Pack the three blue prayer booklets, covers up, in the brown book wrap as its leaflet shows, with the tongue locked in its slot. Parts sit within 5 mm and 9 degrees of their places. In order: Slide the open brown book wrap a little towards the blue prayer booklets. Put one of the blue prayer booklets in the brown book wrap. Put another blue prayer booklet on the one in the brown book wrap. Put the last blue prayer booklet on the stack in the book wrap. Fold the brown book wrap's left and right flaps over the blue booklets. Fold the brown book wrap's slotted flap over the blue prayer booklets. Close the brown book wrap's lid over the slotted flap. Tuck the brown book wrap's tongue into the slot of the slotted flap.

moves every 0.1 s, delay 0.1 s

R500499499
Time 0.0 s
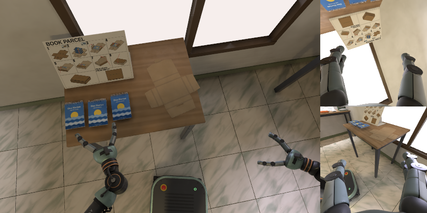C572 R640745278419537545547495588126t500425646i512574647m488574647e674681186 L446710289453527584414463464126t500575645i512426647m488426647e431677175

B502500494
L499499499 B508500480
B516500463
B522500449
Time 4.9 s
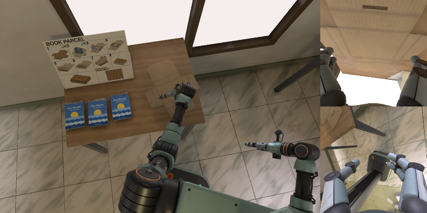C572 R628752283455587520588547495065t500459646i512540647m488540647e639711194 L533773363485591538410503457126t500592634i512409635m488409635e516708265

R499499499
hold
hold
hold
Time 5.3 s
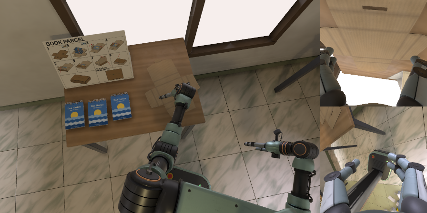C572 R628752283455587519588546494065t500459646i512540647m488540647e637712195 L533773362485591539410503457126t500592634i512409635m488409635e516708265

hold
L499498499
hold
hold
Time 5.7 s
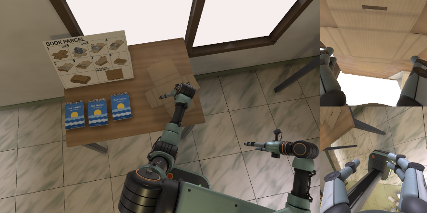C572 R627752283455587519588546494065t500459646i512540647m488540647e637712195 L532773362485591539410503457126t500592634i512409635m488409635e516708265

L499509499t500502498i500498499m500498499
L499519499
L499521499
L500518499
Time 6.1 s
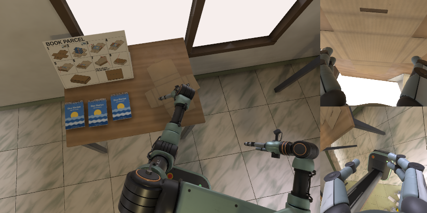C572 R628752283455587519588546494065t500459646i512540647m488540647e637712195 L532779362485591539410503457126t500593633i512407635m488407635e516707266

L500514499
L499510498
L500506495499501500500
L501501490
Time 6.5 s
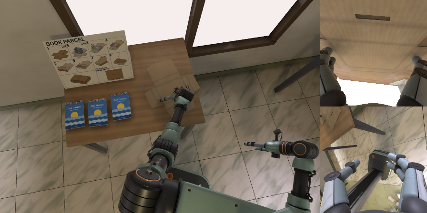C572 R628752283455587519588546494065t500459646i512540647m488540647e637712195 L532785362485591538410503457126t500594632i512407635m488407635e516706268

L503499482499502499500
L504499474499502499500
L503499464498502499500
L500499459497503499500
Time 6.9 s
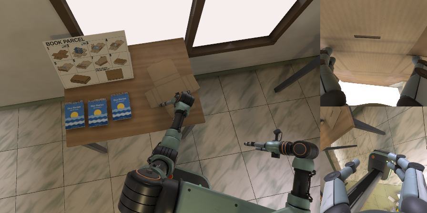C572 R627752283455587519588546494065t500459646i512540647m488540647e637712195 L534785353487592537408503460126t500594632i512407635m488407635e516709261

L491499460497504499500
L482500465498503499500
L477500473498502500500
L480500482498502500500
